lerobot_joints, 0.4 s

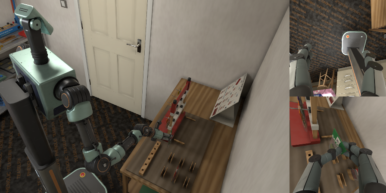R joints -15 33 105 -1 -44 103, 516 -452 215, 74 -28 -61, 0 -91 41, 0, tips 0 2 139, 12 17 147, -12 19 147. L joints -32 4 135 1 -103 89, 242 255 185, 0 4 -100, -5 -100 -4, 126, tips 0 75 145, 12 -74 147, -12 -74 147. Torso joints 916. Base. Camera -250 -943 1329, 55 51 -66, 71 -70 5
{"right_j1.pos": -15.1, "right_j2.pos": 33.4, "right_j3.pos": 104.8, "right_j4.pos": -1.3, "right_j5.pos": -43.9, "right_j6.pos": 102.5, "right_grip.pos": 0, "right_thumb_x.pos": 0.0, "right_thumb_y.pos": 2.1, "right_thumb_z.pos": 138.9, "right_index_x.pos": 11.5, "right_index_y.pos": 17.0, "right_index_z.pos": 147.5, "right_middle_x.pos": -11.5, "right_middle_y.pos": 18.9, "right_middle_z.pos": 146.7, "left_j1.pos": -31.6, "left_j2.pos": 3.8, "left_j3.pos": 134.7, "left_j4.pos": 0.7, "left_j5.pos": -103.1, "left_j6.pos": 89.4, "left_grip.pos": 100, "left_thumb_x.pos": 0.0, "left_thumb_y.pos": 75.1, "left_thumb_z.pos": 145.4, "left_index_x.pos": 11.5, "left_index_y.pos": -74.1, "left_index_z.pos": 146.5, "left_middle_x.pos": -11.5, "left_middle_y.pos": -74.1, "left_middle_z.pos": 146.5, "t1.pos": 916.3, "forward.pos": 0.0, "left.pos": 0.0, "turn_left.pos": 0.0}

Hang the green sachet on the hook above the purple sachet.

{"right_j1.pos": -16.4, "right_j2.pos": 34.5, "right_j3.pos": 105.6, "right_j4.pos": -1.5, "right_j5.pos": -43.5, "right_j6.pos": 104.2, "right_grip.pos": 0, "right_thumb_x.pos": 0.0, "right_thumb_y.pos": 4.2, "right_thumb_z.pos": 138.8, "right_index_x.pos": 11.5, "right_index_y.pos": 15.2, "right_index_z.pos": 146.5, "right_middle_x.pos": -11.5, "right_middle_y.pos": 17.1, "right_middle_z.pos": 146.7, "left_j1.pos": -32.8, "left_j2.pos": 3.0, "left_j3.pos": 135.7, "left_j4.pos": -0.1, "left_j5.pos": -102.5, "left_j6.pos": 88.9, "left_grip.pos": 100, "left_thumb_x.pos": 0.0, "left_thumb_y.pos": 75.1, "left_thumb_z.pos": 145.4, "left_index_x.pos": 11.5, "left_index_y.pos": -74.1, "left_index_z.pos": 146.5, "left_middle_x.pos": -11.5, "left_middle_y.pos": -74.1, "left_middle_z.pos": 146.5, "t1.pos": 916.3, "forward.pos": -20.1, "left.pos": -12.3, "turn_left.pos": 2.4}
